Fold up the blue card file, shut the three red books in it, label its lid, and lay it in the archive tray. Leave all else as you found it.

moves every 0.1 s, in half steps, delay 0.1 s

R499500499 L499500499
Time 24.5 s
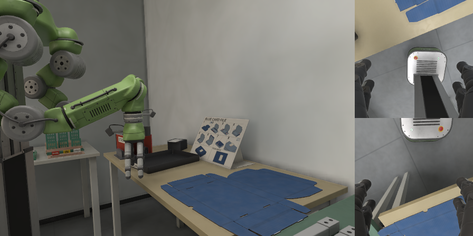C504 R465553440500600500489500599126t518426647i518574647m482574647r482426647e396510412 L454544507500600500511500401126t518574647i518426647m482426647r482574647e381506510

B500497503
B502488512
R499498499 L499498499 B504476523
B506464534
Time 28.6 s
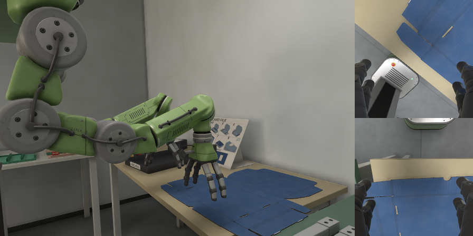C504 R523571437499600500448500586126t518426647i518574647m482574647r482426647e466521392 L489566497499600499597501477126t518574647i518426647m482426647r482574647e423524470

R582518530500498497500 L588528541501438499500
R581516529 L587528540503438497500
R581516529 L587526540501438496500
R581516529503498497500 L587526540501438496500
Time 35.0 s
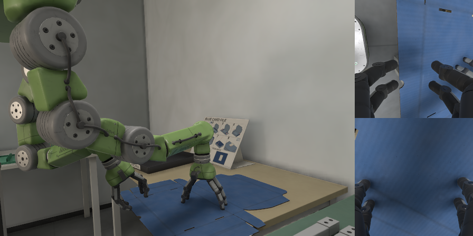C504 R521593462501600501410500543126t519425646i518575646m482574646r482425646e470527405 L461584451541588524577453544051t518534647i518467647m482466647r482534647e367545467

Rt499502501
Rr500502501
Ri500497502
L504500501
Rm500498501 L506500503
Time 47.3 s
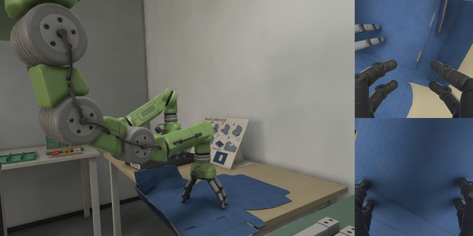C504 R522593462500600500410500543126t518426647i518574647m482574647r482426647e470527405 L496560507503600495422506562051t519533646i518466646m482466647r482533646e431526478

R490472490499502501500 L527512593510442507500
R473458488500516500500r500502500e481492485 L524510593507444504500
R450460479500534500500t500499499i500501499m500502499r500499499 L522506592503448500500
R432476470500546500500m500504498r500498499 L518512590503450494500
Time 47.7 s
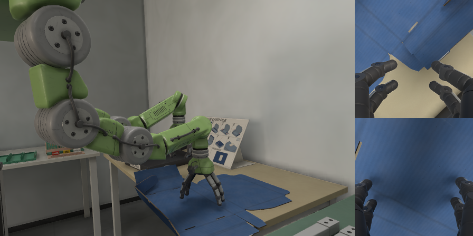C504 R516586460500600500416500554126t518427647i518573647m482570648r482429647e465527401 L503563528499600499403500525052t519534646i518466646m482466647r482534646e440523489

R426488470500552500500 L514522586504454487500
R423496470499554501500 L498552565510466470500
R429498470499550501500m500501500r500499500 L485572541515476459500
R453498479499532501500 L483552517511488469500
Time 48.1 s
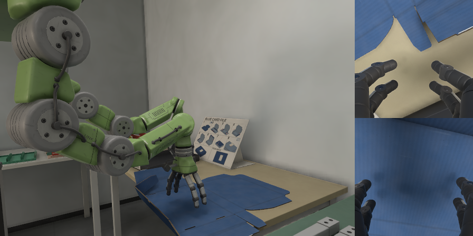C504 R501585454500600500442500581126t518426646i518574646m482574646r482426646e454532392 L504573543516598506401516499052t519534646i518466646m482466647r482534646e434529492

L493516504505496486500
hold
hold
hold
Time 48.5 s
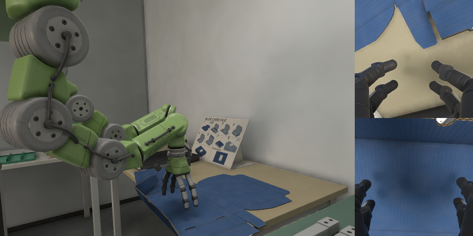C504 R499585453500600500446500584126t518426646i518574646m482574647r482426646e454532391 L503575544522597508403522497052t519534646i518466646m482466647r482534646e431532491

hold
L496496496
R496498496 L494496494
hold
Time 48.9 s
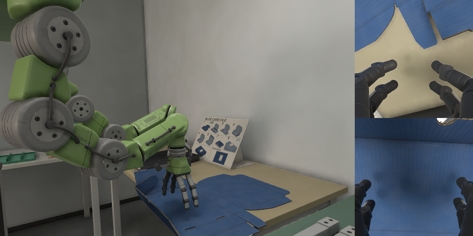C504 R499584453500600500446500584126t518426646i518574646m482574647r482426646e453532391 L503575543522597509403523497052t519534646i518466646m482466647r482534646e431532490

hold
hold
R491518494500506500500 L499498499
R484536493500510500500
R487544493500508500500
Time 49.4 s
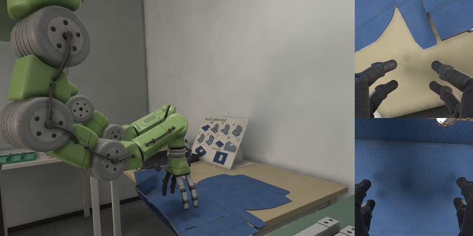C504 R498587452500600499448500586126t518426646i518574646m482574647r482426646e452534390 L503575543522597509403523497052t519534646i518466646m482466647r482534646e431532490

R494540497
R499524499
hold
R500510497500500500500
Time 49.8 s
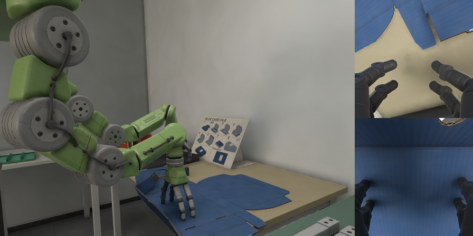C504 R497593452500600500451500587126t518426646i518574646m482574647r482425646e452536390 L503574543522597509403523497052t519534646i518466646m482466647r482534646e431532490

Rt500500501
hold
Rt500501501r500502501
hold
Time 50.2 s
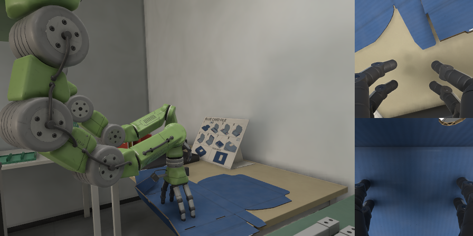C504 R497593452500600500451500587126t519425647i518574646m482574647r482425646e452536390 L503575543522597509403523497052t519534646i518466646m482466647r482534646e431532490

Ri500501501
L501500499
Rr500502501
hold
Rt500501500
Ri500500499r500503501
R499510496500500497500
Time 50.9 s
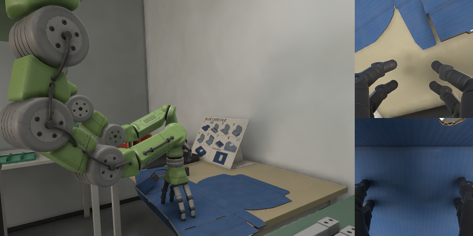C504 R497593452500600500450500587126t519426646i518574647m482574647r482425646e452536390 L503575543522597509403523497052t519534646i518466646m482466647r482534646e431532490

R499510496503500494500t500502500 L500500500
R496510496506500489500
R496510496510500484500
R496510496511500483500t499502501
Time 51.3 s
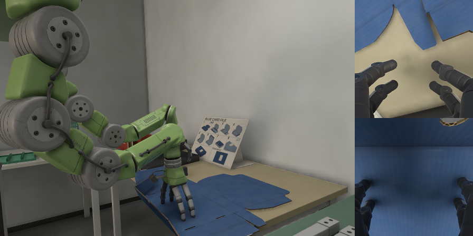C504 R496593452509599505451500587126t519425646i518574646m482574647r482426646e449537386 L503575543522597509403523497052t519534646i518466646m482466647r482534646e431532490

R496510496511500480500
R497510494510500481500t499502502
R499510496507500487500
R500510497504500493500r500502501 L504512501
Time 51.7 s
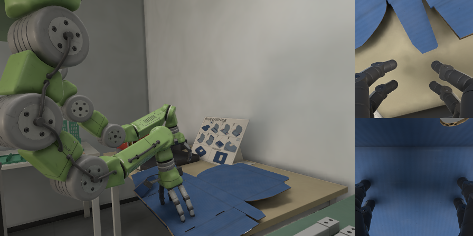C504 R496593452520597511451500587126t518426647i518575646m482574647r482426647e444540380 L503575543522597509403523497052t519534646i518466646m482466647r482534646e431532490

Rt500502501m500499500 L510536504
Ri500499501 L513550504
L513550501
R501510499501500499500 L514536489
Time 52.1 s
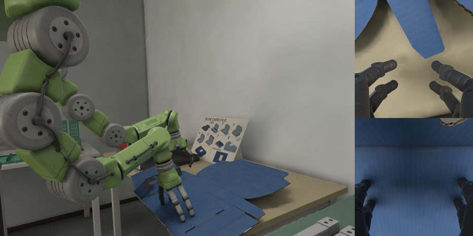C504 R496593452520597511451500587126t518426647i518574646m482574646r482426647e444540379 L505584544522597508403522497052t519534646i518466646m482466647r482534646e432532491

L518514473
R501510499500500500500 L514496469501506501500
R501510499497500503500i500499500 L507478473500518503500
R503510500496498507500t499503501 L505468469499532504500
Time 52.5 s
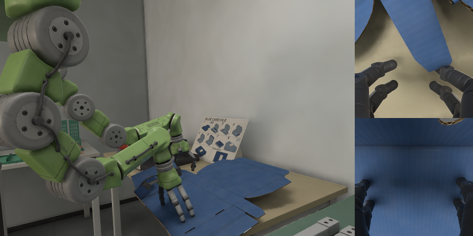C504 R496593452519597511451500587126t519425647i518573647m482573647r482425646e444540379 L507584540522597508402521504054t518536646i518466646m482466647r482534646e433532489

R503510500492498511500 L509460462497550506500t501498500
R504510499489500514500t499504501 L516460452497562509500
R504510499490500516500t499504501 L526460445499568507500t501498500
R503510500490498516500t499504501r500503501 L530466435500568506500
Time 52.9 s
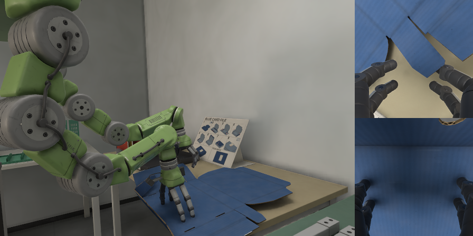C504 R496593452509599505451500587126t519425646i518574646m482574646r482426647e448538385 L511576530518598498412517545052t519534646i518466646m482466647r482534646e437529489

R501510499492498514500 L534470425504568504500
R501510499493500510500 L534480416507564504500
R500510497496500507500 L537490410511558503500
R500510497497498506500t499504501 L537504410513544504500t499499500
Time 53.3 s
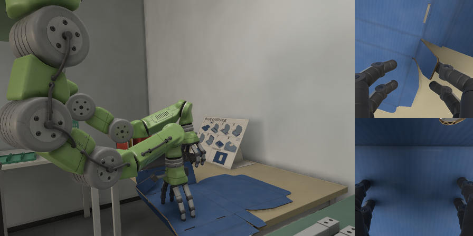C504 R497593452501600501451500587126t518426646i518574646m482574646r482426647e451536389 L519571512514599496443511581052t519534646i518466646m482466647r482534646e442527482

L539518417511526503500
Rm500499501 L536532429509510503500
Rr500502501 L532546436506502503500
Ri500499501 L526552450t500500501
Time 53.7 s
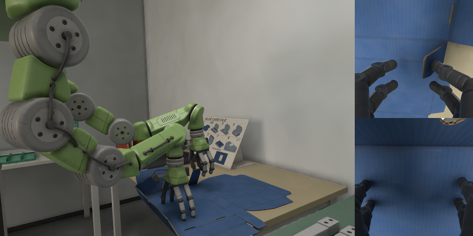C504 R497593452500600500451500587126t518427646i518574646m482575646r482426647e452536390 L526578496510599502453503588051t518533646i518466646m482466647r482534646e446526474

Rt500502502 L518554464
Rm500498501 L512546479
L506532489
L499500501
